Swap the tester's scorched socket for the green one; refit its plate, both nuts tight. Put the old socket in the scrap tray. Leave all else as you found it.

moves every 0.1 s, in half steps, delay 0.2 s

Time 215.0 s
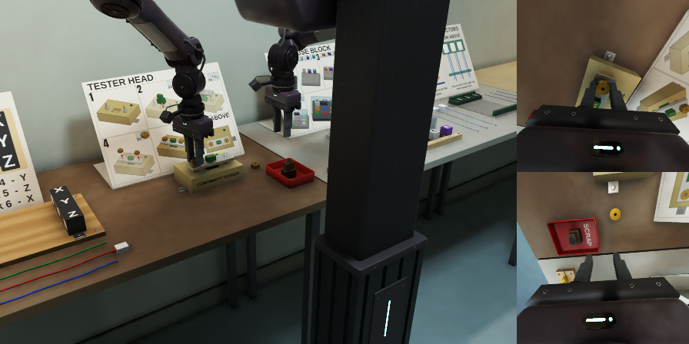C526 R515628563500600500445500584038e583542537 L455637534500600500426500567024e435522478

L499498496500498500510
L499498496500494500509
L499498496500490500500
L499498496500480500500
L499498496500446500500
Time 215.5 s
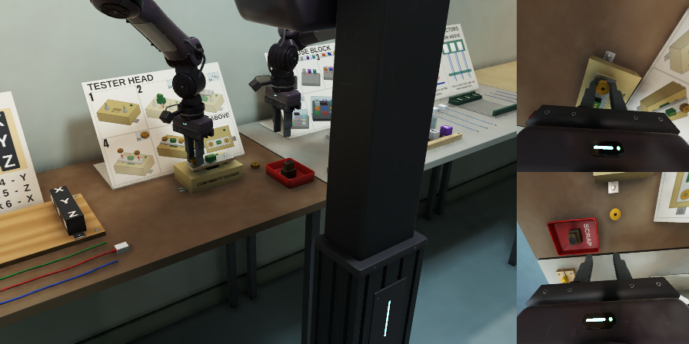C526 R515628563500600500445500584038e583542537 L455637534500600500424500565024e435522478

L500498498500410500500
L499498496500394500500
L501498496500392500500
L501498498500390500500
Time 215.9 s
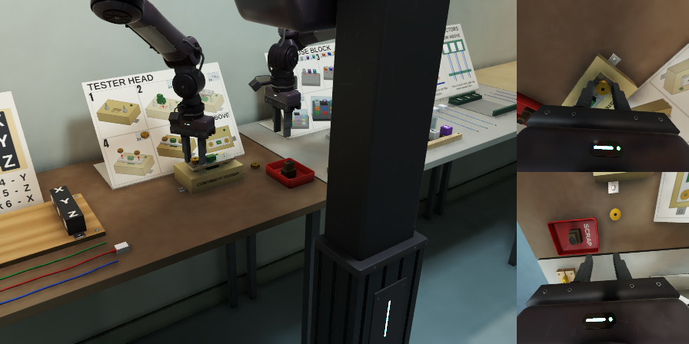C526 R515628563500600500445500584038e583542537 L455637534500600500402500521033e435527475

L500498498500390500500
L499500496500392500500
L499500496500392500500
L501498498500392500500
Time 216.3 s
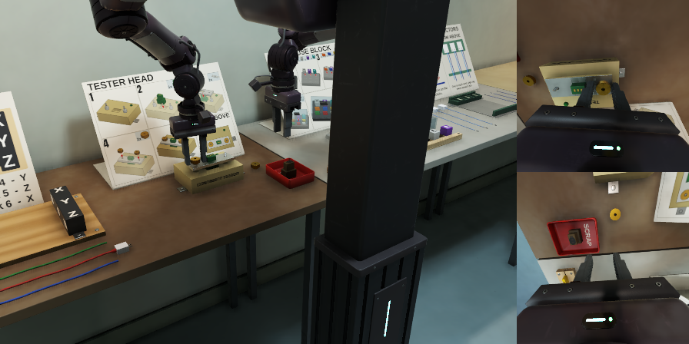C526 R515628563500600500445500584038e583542537 L455637534500600500419500441033e436532471

L501498498500390500500
L500498498500390502500
L499498496500392502500
L501498498500392500500
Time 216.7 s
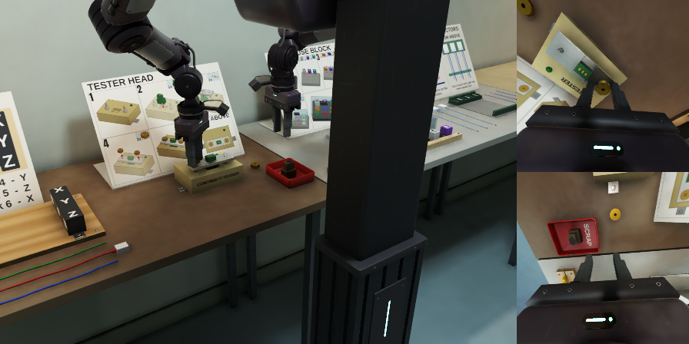C526 R515628563500600500445500584038e583542537 L455637534500600500489500401033e438538467

L501500498500392500500
L501500498500390500500
L499498496500390500500
L499498496500392500500
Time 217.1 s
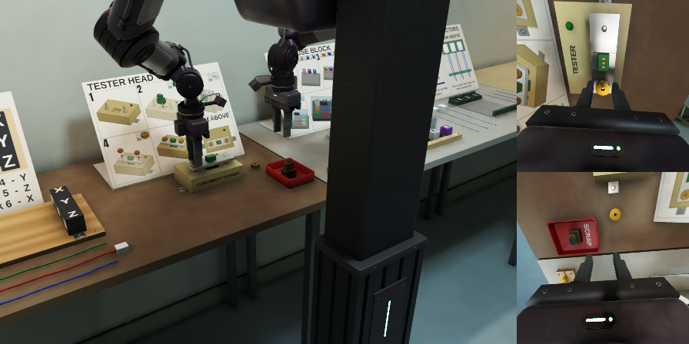C526 R515628563500600500445500584038e583542537 L455637534500600500566500425033e441543463

L501498498500392500500
L501498498500392500500
L501498498500392500500
L499500496500390502500
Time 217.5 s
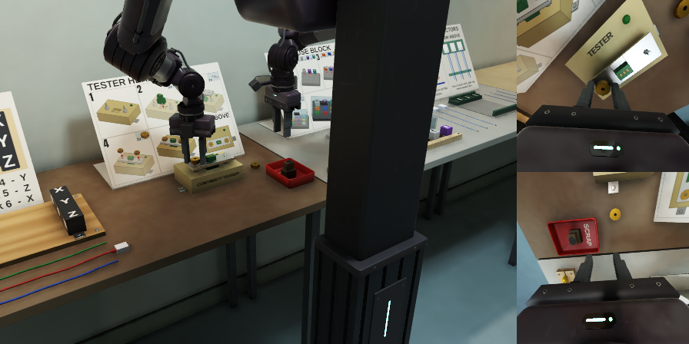C526 R515628563500600500445500584038e583542537 L455637534500600500600500499033e446549459

L501500498500392502500e527520483
L500498498502392500500
L500498498502392500500
L501498496500392500500
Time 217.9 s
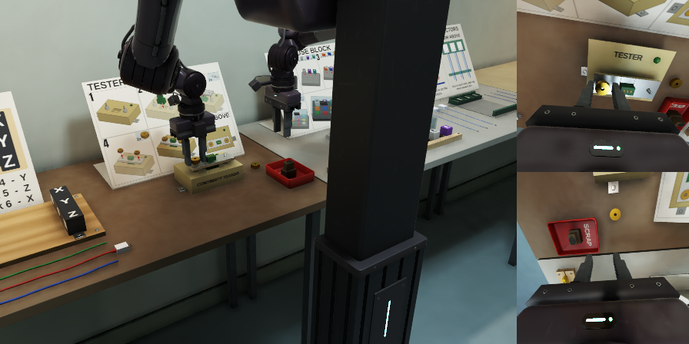C526 R515628563500600500445500584038e583542537 L455637534500600500568500573033e453554454

L500498498500398502500
L500498498500438502500
L500498498500480500500
L500498498
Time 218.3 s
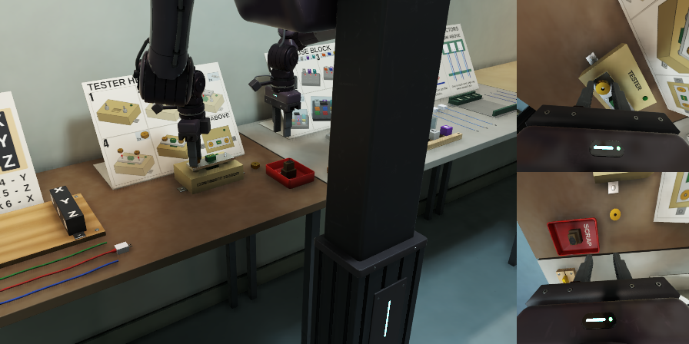C526 R515628563500600500445500584038e583542537 L455637534500600500497500600033e460558450

hold
L500500498500502502482
hold
L500498498502504500500
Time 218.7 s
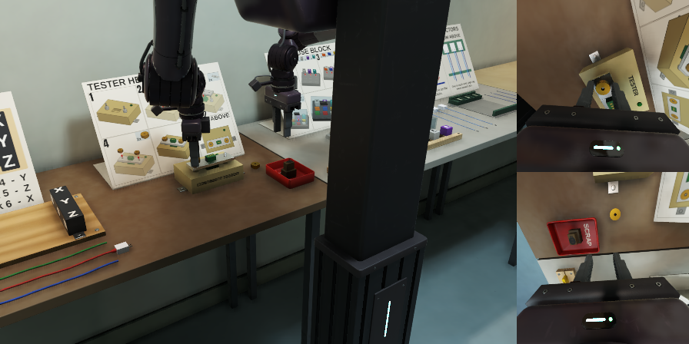C526 R515628563500600500445500584038e583542537 L455637534500600500494500600033e460558450

L499498496502510500500
L500498498500520500500
L500498498500554500500e476486520
L500498498500590500500
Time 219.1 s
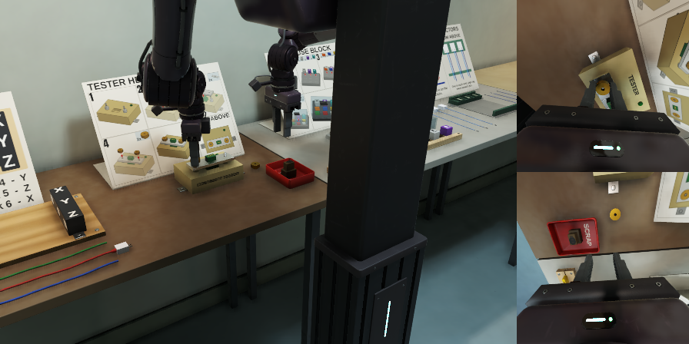C526 R515628563500600500445500584038e583542537 L455637534500600500500500600025e460558450

L500498498500608500500
L500498498500610500500
L500498498500610500500
L500498498500610500500
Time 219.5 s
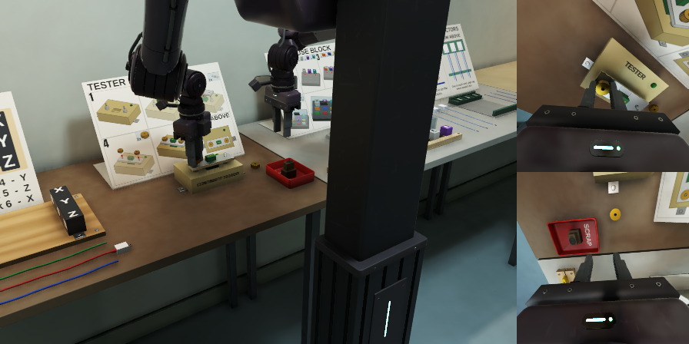C526 R515628563500600500445500584038e583542537 L455637534500600500562500578025e452554454

L500498498500610500500
L501498498500610500500
L501498498500610500500e471468530
L501498498500610500500
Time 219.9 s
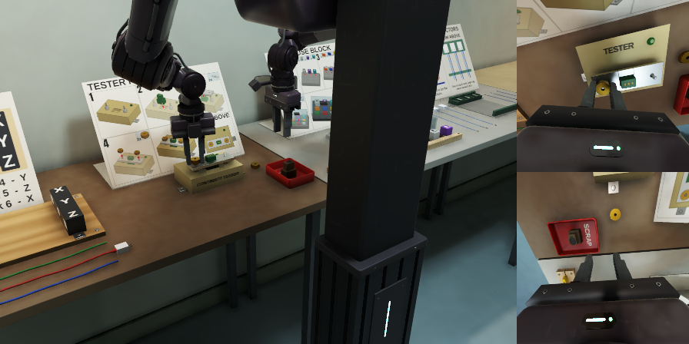C526 R515628563500600500445500584038e583542537 L455637534500600500600500507025e445548459

L501498498500610500500
L501498498500610500500
L501498498500608500500
L501498498500608500500
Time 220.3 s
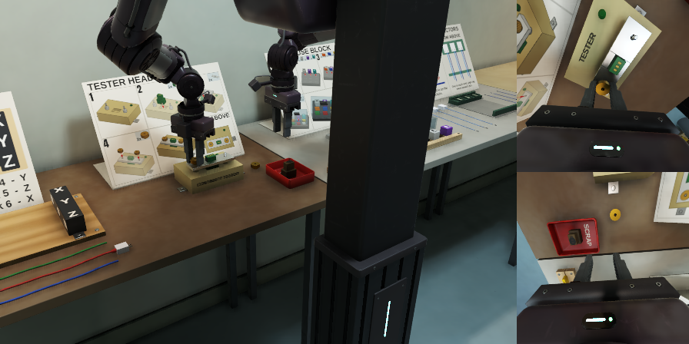C526 R515628563500600500445500584038e583542537 L455638534500600500571500430025e440542464

L501498498500610500500
L501498498500610500500
L501498498500608500500
L501498498500608500500
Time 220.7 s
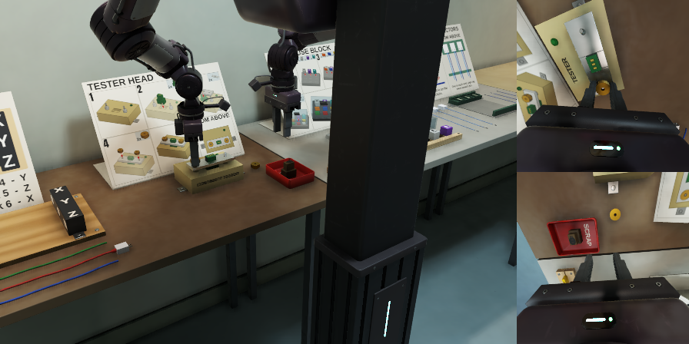C526 R515628563500600500445500584038e583542537 L455638534500600500496500400025e437537468

L501498498500610500500
L501498498500610500500
L501498498500610500500
L501498496500608500500
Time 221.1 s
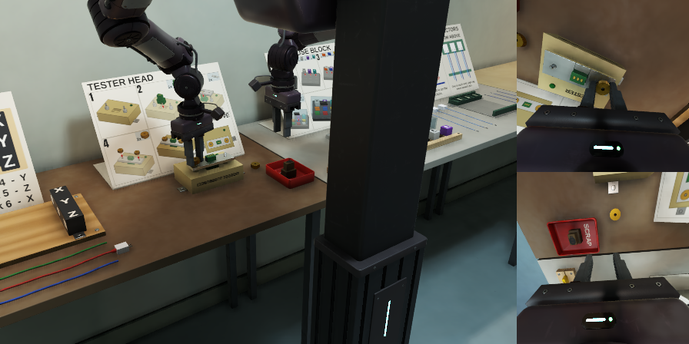C526 R515628563500600500445500584038e583542537 L455638534500600500423500436025e435531472

L501498496500608500500
L501498496500610500500
L501498496500610500500
L501498496500602500500
